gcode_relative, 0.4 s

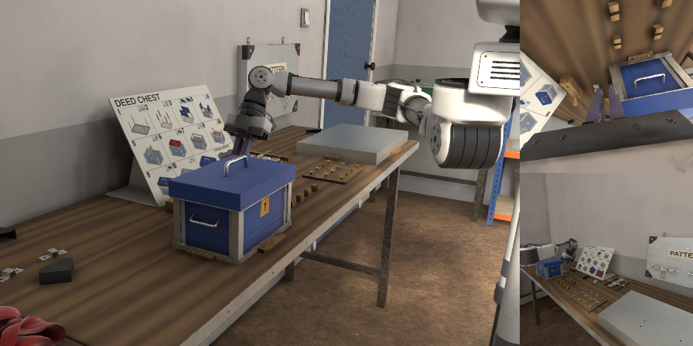R 765 -75 117, 1 49 -87, -100 2 0, 11. Base. Camera 166 967 445, 44 -85 -28, -89 -46 2

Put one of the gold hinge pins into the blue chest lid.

G91 G1 X0.3 Y8.5 Z-0.1 A0.0 B0.0 C0.0 S0.0
